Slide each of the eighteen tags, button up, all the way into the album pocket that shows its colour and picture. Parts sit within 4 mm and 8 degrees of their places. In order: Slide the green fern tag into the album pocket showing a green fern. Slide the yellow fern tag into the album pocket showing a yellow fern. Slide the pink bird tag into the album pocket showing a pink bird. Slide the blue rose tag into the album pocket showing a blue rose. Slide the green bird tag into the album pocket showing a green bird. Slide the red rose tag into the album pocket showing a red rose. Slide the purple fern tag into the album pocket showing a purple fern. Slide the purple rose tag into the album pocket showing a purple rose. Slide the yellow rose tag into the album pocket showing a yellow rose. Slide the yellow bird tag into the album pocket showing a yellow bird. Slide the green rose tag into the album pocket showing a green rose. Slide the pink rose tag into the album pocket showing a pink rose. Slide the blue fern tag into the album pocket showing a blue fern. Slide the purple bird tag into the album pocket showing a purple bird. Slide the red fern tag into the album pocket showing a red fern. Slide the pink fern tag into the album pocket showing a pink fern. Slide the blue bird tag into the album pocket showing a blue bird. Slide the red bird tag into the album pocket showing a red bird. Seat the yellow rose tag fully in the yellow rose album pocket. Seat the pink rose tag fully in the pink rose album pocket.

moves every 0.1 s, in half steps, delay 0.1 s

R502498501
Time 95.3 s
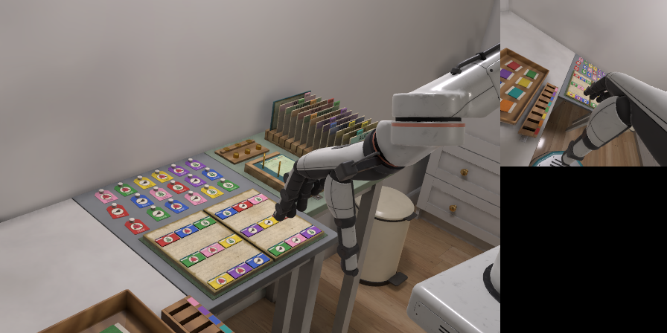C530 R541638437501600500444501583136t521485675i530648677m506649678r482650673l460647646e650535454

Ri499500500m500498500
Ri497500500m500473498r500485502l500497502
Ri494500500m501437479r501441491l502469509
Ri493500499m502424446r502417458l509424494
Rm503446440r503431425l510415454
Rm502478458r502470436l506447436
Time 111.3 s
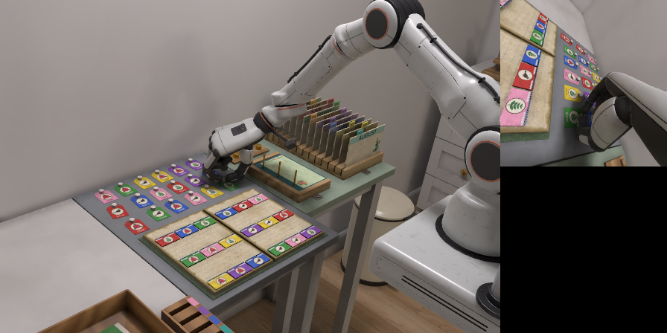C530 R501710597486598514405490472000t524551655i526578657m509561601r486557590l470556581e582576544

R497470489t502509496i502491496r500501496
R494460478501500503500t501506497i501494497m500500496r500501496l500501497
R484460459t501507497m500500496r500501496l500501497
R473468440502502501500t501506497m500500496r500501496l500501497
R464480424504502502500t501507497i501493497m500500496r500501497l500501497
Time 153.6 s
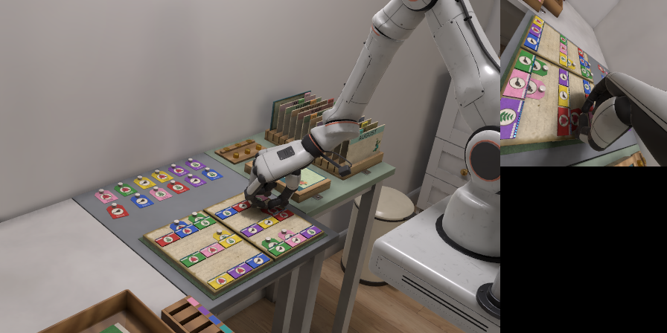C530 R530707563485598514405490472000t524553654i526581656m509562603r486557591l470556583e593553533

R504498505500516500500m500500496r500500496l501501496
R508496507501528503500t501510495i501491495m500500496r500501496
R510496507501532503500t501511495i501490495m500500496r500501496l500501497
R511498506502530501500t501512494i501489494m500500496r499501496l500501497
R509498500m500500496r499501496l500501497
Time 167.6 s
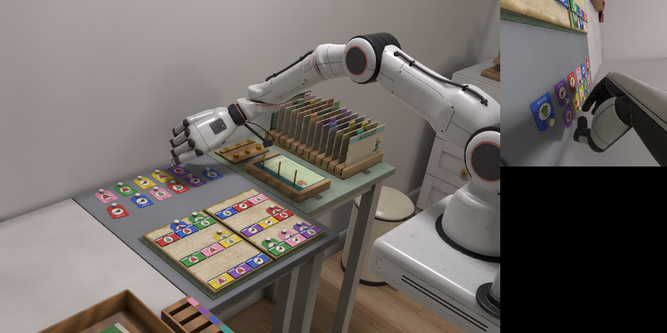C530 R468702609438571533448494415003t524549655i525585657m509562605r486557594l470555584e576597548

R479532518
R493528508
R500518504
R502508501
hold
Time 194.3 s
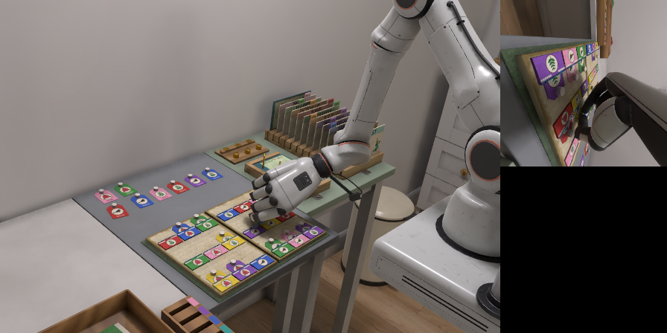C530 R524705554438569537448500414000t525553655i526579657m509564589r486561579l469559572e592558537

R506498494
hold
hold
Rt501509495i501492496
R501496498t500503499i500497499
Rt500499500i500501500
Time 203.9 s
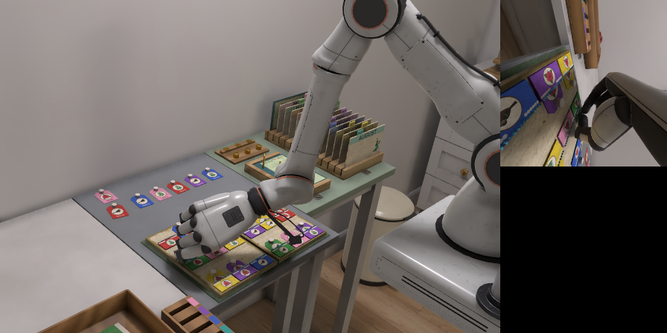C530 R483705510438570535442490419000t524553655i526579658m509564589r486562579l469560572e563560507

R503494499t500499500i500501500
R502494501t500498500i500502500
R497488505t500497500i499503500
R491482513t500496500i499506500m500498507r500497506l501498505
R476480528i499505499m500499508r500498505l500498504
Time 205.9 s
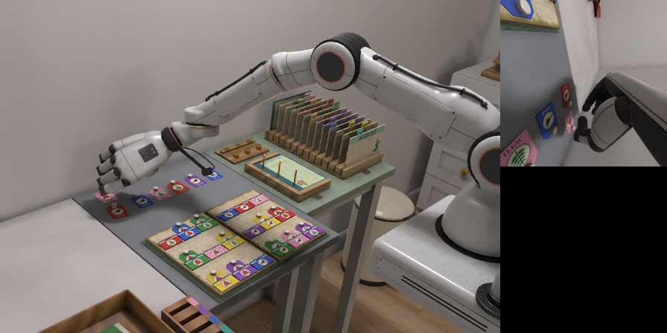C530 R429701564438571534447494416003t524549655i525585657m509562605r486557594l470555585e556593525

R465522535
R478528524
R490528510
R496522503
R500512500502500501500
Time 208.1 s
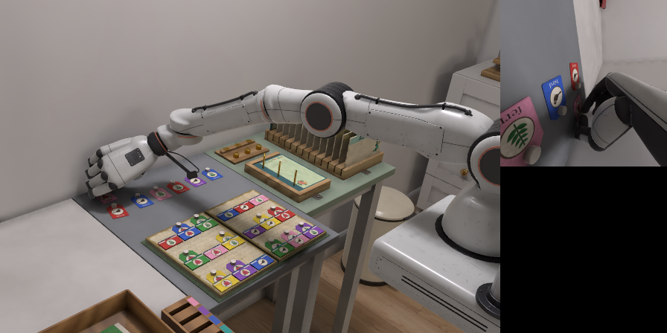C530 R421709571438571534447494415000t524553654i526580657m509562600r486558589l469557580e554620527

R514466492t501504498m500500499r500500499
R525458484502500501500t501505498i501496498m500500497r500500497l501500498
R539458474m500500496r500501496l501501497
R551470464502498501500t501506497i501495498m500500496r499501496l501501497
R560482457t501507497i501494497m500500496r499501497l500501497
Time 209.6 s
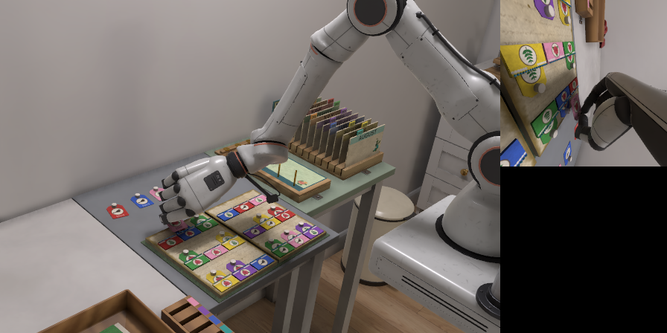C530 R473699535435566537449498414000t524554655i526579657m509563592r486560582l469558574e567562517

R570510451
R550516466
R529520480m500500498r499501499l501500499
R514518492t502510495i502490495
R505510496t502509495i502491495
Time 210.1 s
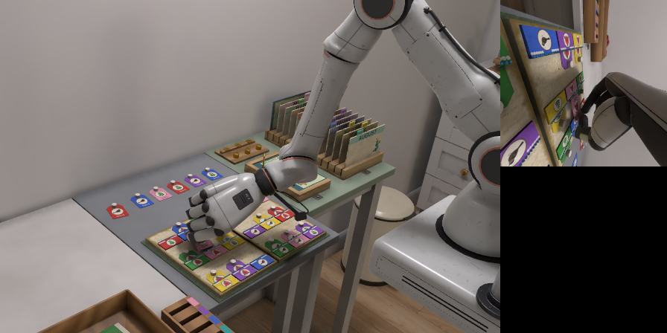C530 R487703525434566536451499413000t524554655i526579657m509564589r486561580l469559572e569558516

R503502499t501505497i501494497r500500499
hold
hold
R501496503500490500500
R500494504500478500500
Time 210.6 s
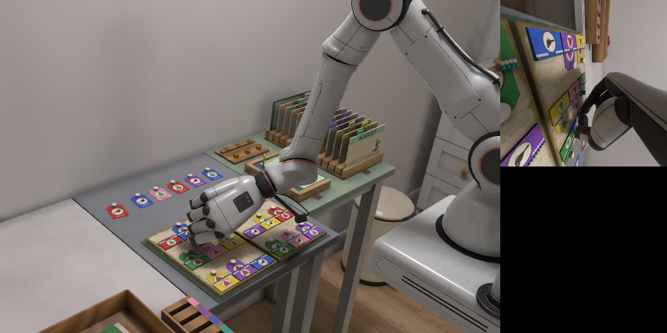C530 R487704525434566536451499413000t525554654i526579657m509564589r486561579l469559572e569559516

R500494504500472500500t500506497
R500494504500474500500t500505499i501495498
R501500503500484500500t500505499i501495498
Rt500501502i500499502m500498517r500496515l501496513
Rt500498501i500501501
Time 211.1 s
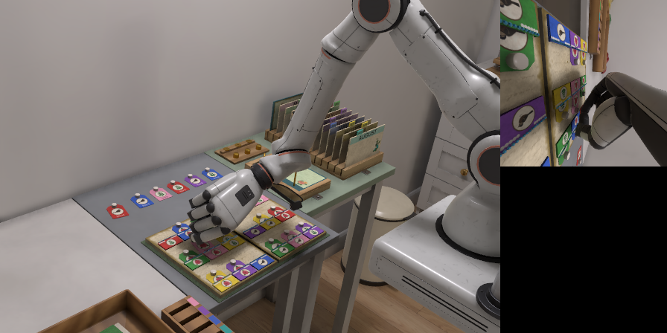C530 R486703525428566523469499405000t525558653i527575655m509564589r486561579l469559572e570562521

R503498499t501503499i501496498m500499510r500498509l501498508
Rt501505497i501494496m500501500r500501499l501501499
R502496501t500501499i500499499m500500499r500500499l501501499
Rt500495500i499506500m499500502r500500501l500500501
Rt500491501i499510501m499500503r500500503l500500502
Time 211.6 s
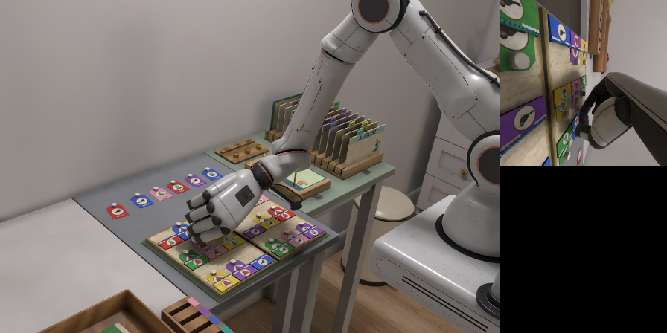C530 R486703525428566522469499405000t525557653i527575656m509562603r486557591l470556582e570562521

R503496499i499509501r500500502l500500502
R503494499500502500500i499505501m500500501
R503494499496506498500
R501492498491512495500
R501490498488518493500
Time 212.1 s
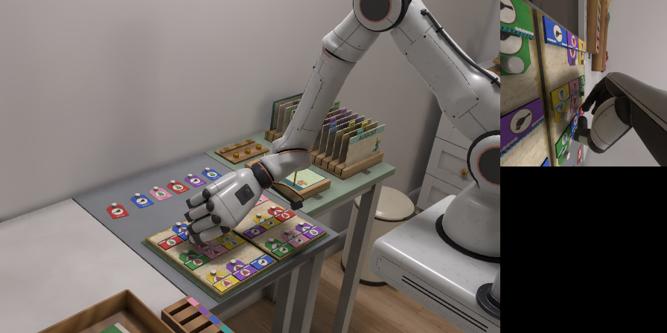C530 R487703525430567523466497406003t525549654i526585657m509562606r486557594l470556585e570561521

R502488496487524491500
R504488497485528490500
R506490494483528489500
R506492494483528489500
R506496494483528489500
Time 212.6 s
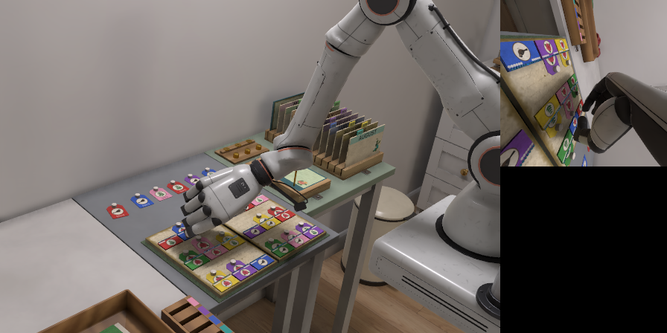C530 R488701525443577528444489418003t525549654i526585657m509562606r486557594l470556585e571556516

R506496494484528491500
R507500495485528490500
R506502497483528489500
R504504497483528489500
R503506499485528490500
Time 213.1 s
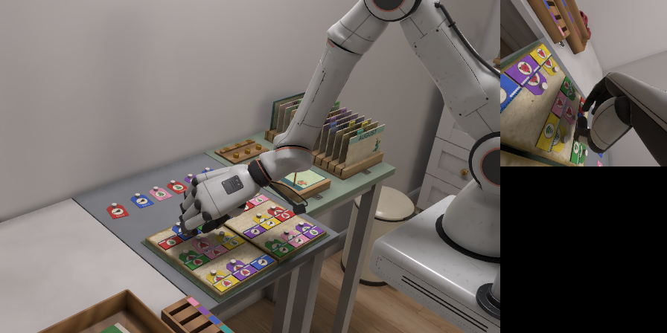C530 R490702523460587528423485438003t525549654i526585657m509562606r486557594l470556585e572553511

R501508498485526490500
R500508500484526491500
R502506501482528490500
R502506501483528489500
R499506502487526491500
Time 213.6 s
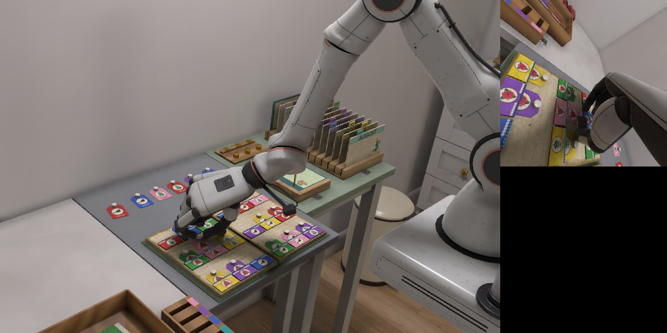C530 R490705523476595522408485463003t525549654i526585657m509562606r486557594l470556585e570553508

R501504503489522492500
R502502501490518493500
R502502501493512496500
R502502501496508498500
R502498501498504499500
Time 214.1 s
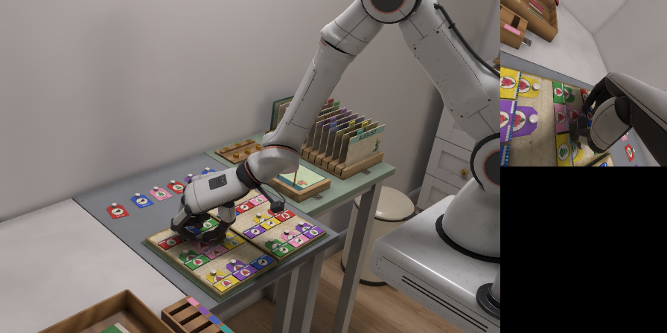C530 R491707523486598516403489481003t525549654i526585657m509562606r486557594l470556585e569553506

hold
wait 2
Rt499506500i500496500
Ri500495500
Rt500506500i501495500
Ri501494500
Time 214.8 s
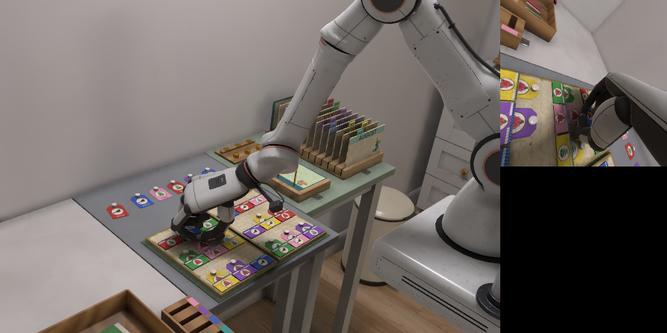C530 R490707523487598515402489482000t524553655i526582657m509562605r486557594l470556585e569553506

Rt501501499i501497498
Rt501505496i501493495m500500496r500500496l501500497
Rt502510494i502490493m500499495
Rt502511494i502489493m500500495r500500496l501501496
Rt502512495i502488494m500500495r500500496l501501496
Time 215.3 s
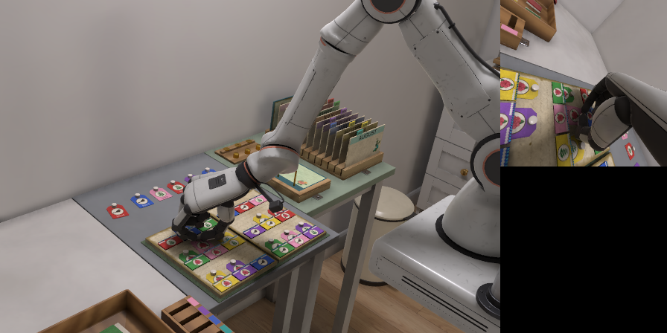C530 R490707523487598515402489482000t524553654i526581657m509561602r486557591l470556582e569553506

R502498501m500500495r500500496
R495498509m500500496r500501496l500501497
R487498516m500500496r500501496l500501497
R488498514i502488493m500500496r500501496l500501497
R496496507500500500500m500500496r500501496l500501497
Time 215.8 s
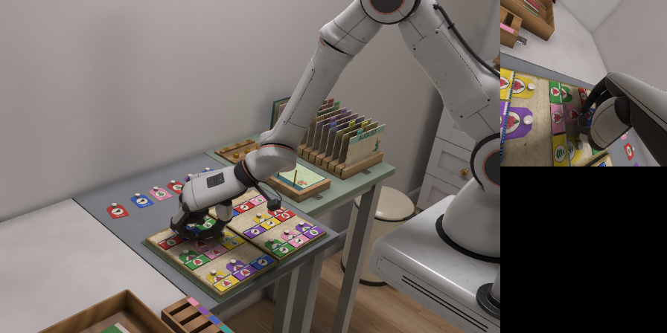C530 R489707525487598515402490482000t525553655i526580657m509561595r486558585l470558577e569554507

R499496502
R500494500502498501500t501512494m500502498r499501497l500501497
R503490499504490502500
R505486498506480506500m500502498r499502498
R507490495506476506500
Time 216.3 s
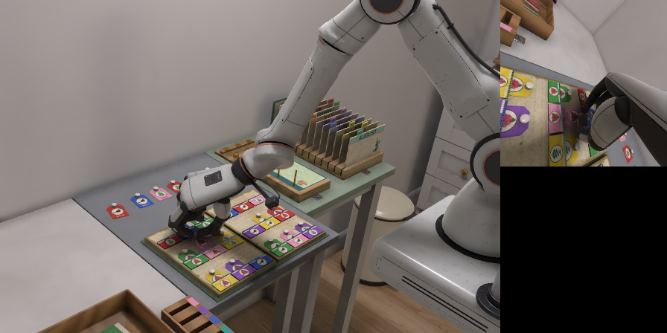C530 R488706525486598516403490478000t525553655i526580657m509563590r486559580l469559572e569553507

R508496493506476506500
R506498497503484504500
hold
R503498499
hold
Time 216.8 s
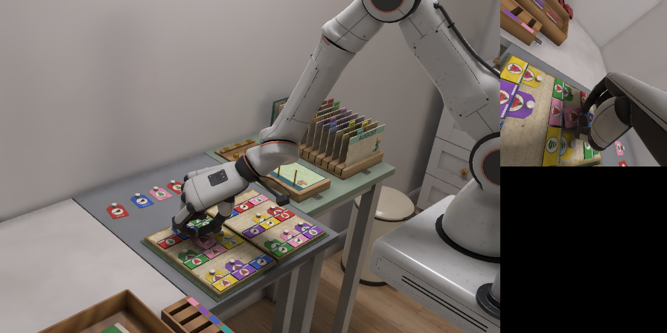C530 R489705525479596517408487462000t524553655i526580657m509564589r485560579l469559572e570553509

hold
R502498501500510500500
R499498502499522502500
R498498504499526502500
R499500502500524500500
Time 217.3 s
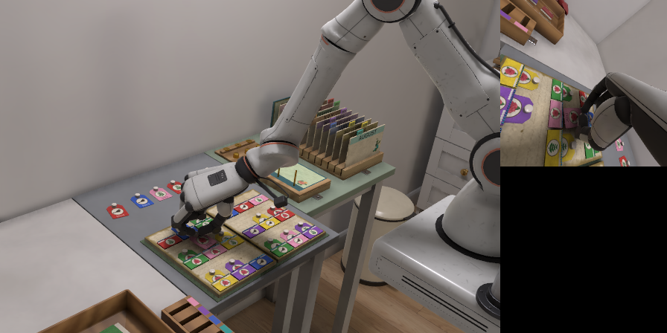C530 R488705525481596518406487470000t524553655i526580657m509564589r485560579l469559572e570553508

R502502501500514500500
R503504499
R505504498
R508500493
R513498489
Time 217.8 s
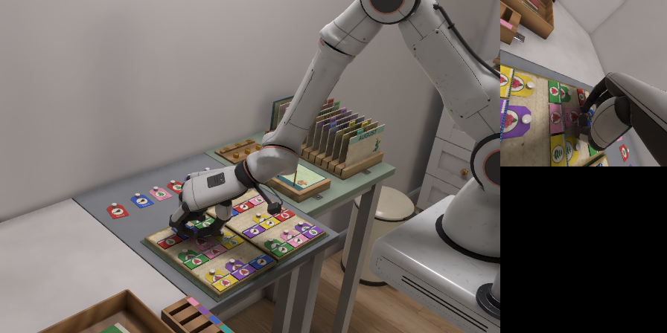C530 R488706525483597520403487481000t524553655i526580657m509564589r485560579l469559572e569553506

R516498488499500497500
R517500486497500496500
R517500486
R517500486496500498500
R513498489
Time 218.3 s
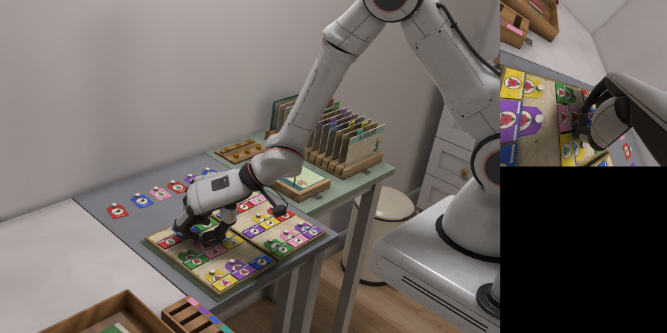C530 R491706522485597519403488481000t524553655i526580657m509564589r485560579l469559572e570552505

R508498493498500499500
R505498496499500497500
hold
R503498499
hold
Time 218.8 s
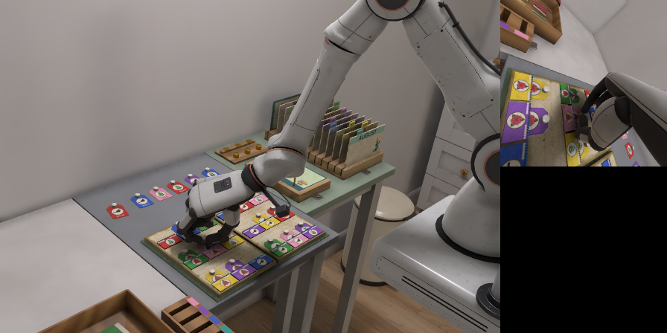C530 R494707520487598517402490481000t524553655i526580657m509564589r485560579l469559572e570551504

hold
Rt501510495i502492496r500501500
R502496501t500503499i500497499
Rt500499500i500501500r500499500
R502494501t500498500r500499500
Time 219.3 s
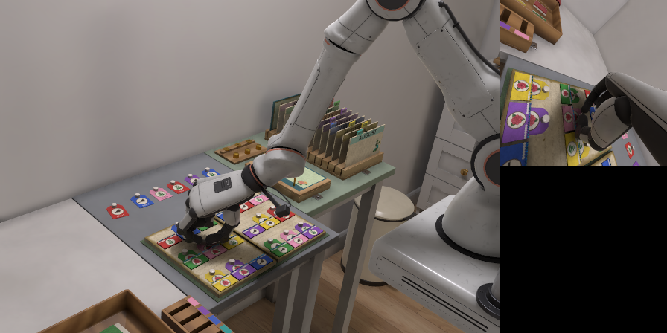C530 R494706520487598517402490481000t524553655i526580657m509564589r486561579l469559572e570551504

R503486506t500497500i500503500
R503478515t500496500i499505500m500499505r500499502l501498503
R502476538i499504500m500498510r500499505l500498504
R501478562500498500500m500497511r500499505l500500506
R499486586497496501500m500498506r500499509l500499506
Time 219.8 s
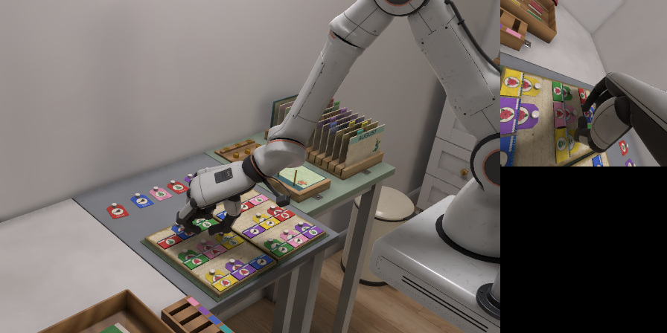C530 R493702526486598517402490481004t524549655i525585657m509562596r486559583l469557575e573549505

R497492601m500499505r500499507l501499504
R498496608498498499500m500500503r500499506l501500502
R498498608500496500500m500500503r500500503l501500502
R498498608500496500500m500501502r500500503l500500502
R500498605500496500500m500501502l500500502
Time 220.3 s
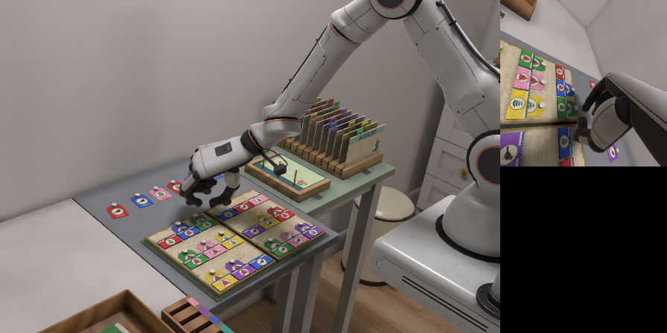C530 R492701554486598515403489477004t524548655i525586657m509560603r486557592l469557581e576554519

R500496605m500501502l500500502
R499498606502498501500
R498498608500496500500l501499501
R497498606l501499501
R497496606502498501500
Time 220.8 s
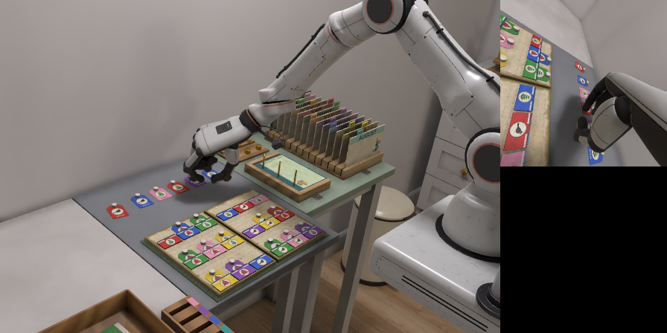C530 R491701583486598514404490474004t524548655i525586657m509561605r486557594l469556584e578565533

R498500604502498501500
R498510592502498501500
R497520580502498501500
R498528554
R498532529502500501500
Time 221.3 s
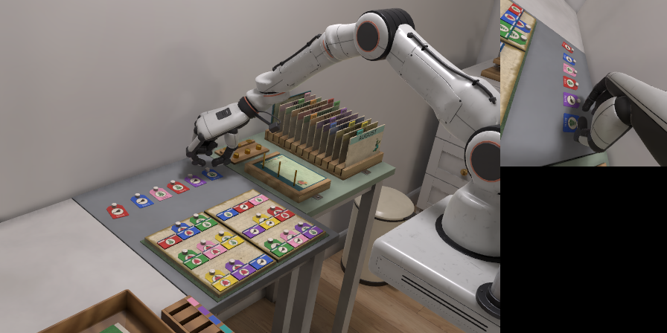C530 R489704608485598513405490471004t524548655i525586657m509561605r486557594l470556584e579583545

R500526512
R501516503
R500506500
hold
hold
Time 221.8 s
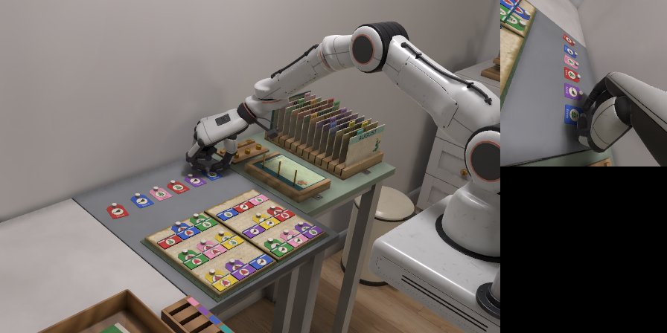C530 R489710611485598514405490471004t524548655i525586657m509561605r486557594l470556584e578591548

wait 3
R502498496
hold
hold
R500496500
hold
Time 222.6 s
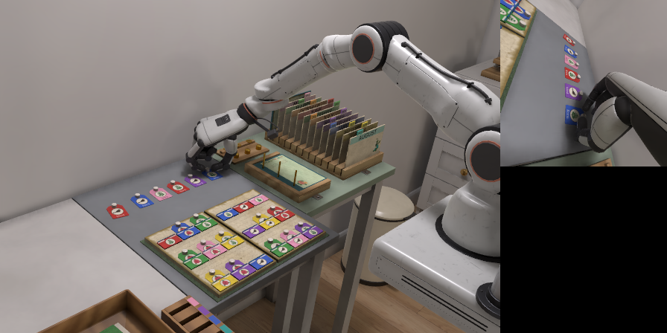C530 R489710611485598514405490471004t524548655i525586657m509561605r486557594l470556584e578590548

R501498498t500503500i500496500
Rt500505500i501494500
hold
Rt500504500i501494500
Rt500503500i500494500
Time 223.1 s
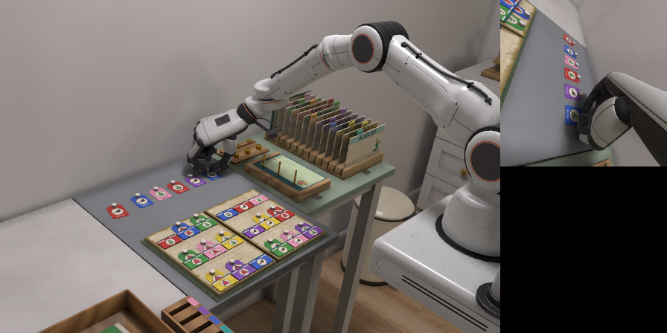C530 R489710611485598514405490471000t524553655i526581657m509561605r486557594l470556584e578590548

Rt500501498i500497497r500500499
Rt501506496i501493495m500501497r500500496l500500497
Rt502511493i502489492m500499495l501500496
R500496500m500500495r500500496l501501496
R501490498t502513494i503488493m500500495r500500496l501501496
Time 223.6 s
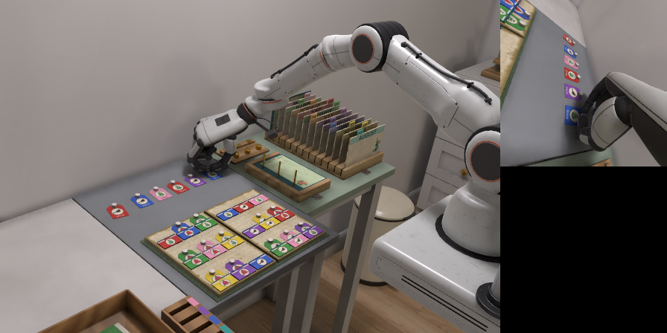C530 R489710611485598514405490471000t524552655i526580657m509561601r486557590l470556581e578590548

R502482496m500500495r500500496
R504470489m500500496r500501496l500501497
R503462477502498501500m500500496r500501496l500501497
R505462457502496501500t501512494m500500496r500501496l500501497
R508468436502496501500m500500496r499501496l500501497
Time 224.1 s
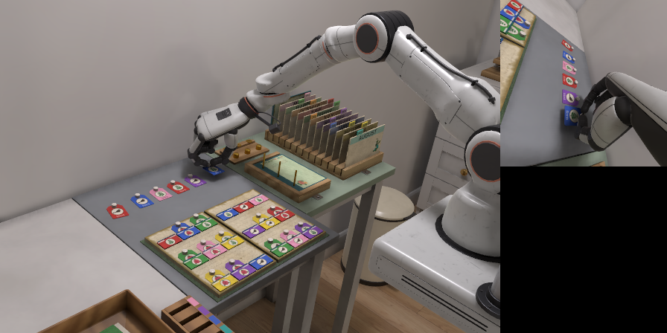C530 R489703607484598515405489470000t525552655i527580657m509561594r486558584l470558576e579584546

R508478418501496503500
R508488409503494504500m500502498r499502498l500501498
R509496407
R510500405502496501500
R510500405502494501500m500501499r500502499
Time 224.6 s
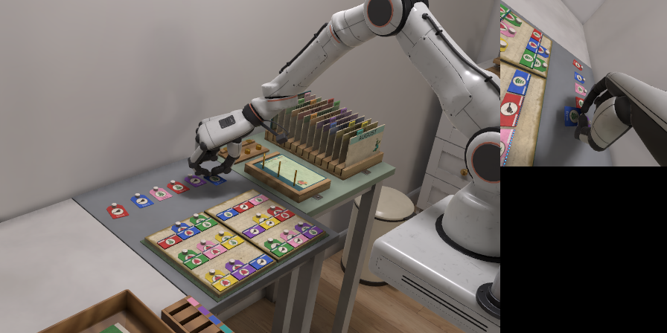C530 R492700584482597517406488467000t524552655i528579657m509563590r486560580l469559573e579567536

R510502410501494503500
R509510425501496503500
R507518445
R504520468
R503518486
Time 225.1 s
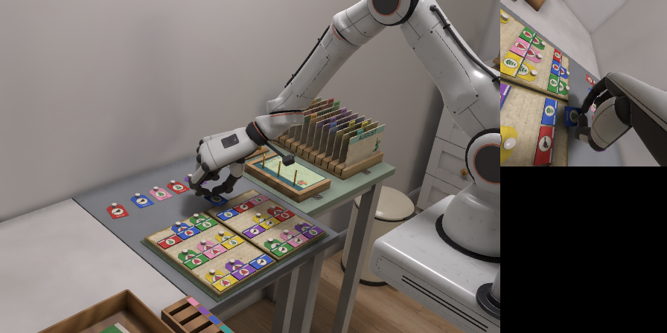C530 R494702565480596518408487464000t524552655i528579657m509564589r486561580l469559572e578560528

R503510495
hold
R502498501500498500500
R502498501
hold
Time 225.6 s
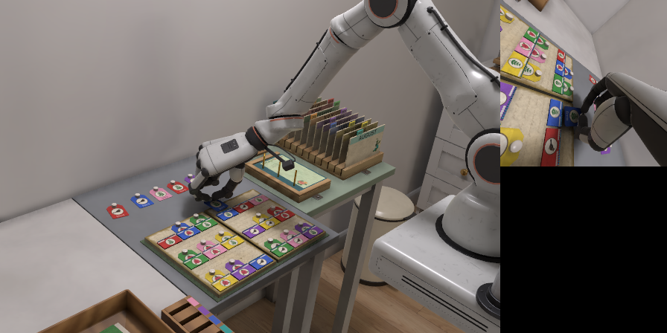C530 R494705564480596518408487463000t524552655i528579657m509564589r486561580l469559572e577561528

R501498498500502500500
R501502498500510500500
R501506498502516501500
R504506497503512499500
R508502493t503513494i501488494
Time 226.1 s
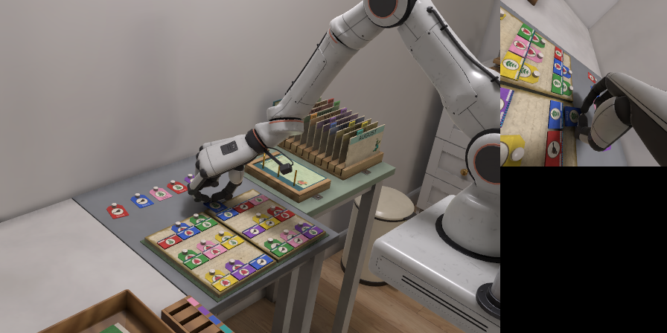C530 R494706564481596519405488470000t524552655i528579657m509564589r486561580l469559572e577561528

R512500491500502500500
R514498487498500499500
R518500484496500498500
R518500483497500496500
R517502482497500496500
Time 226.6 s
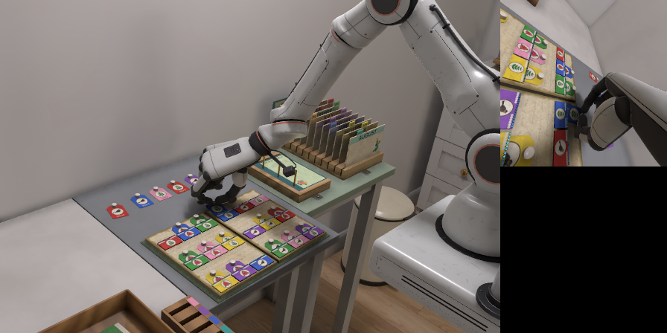C530 R496706562483597519405488472000t525553655i527580658m509564589r486561580l469559572e577559526

R513500484496498498500
R510502490496498498500
R506498497t500508496i501491495
hold
Ri501491496
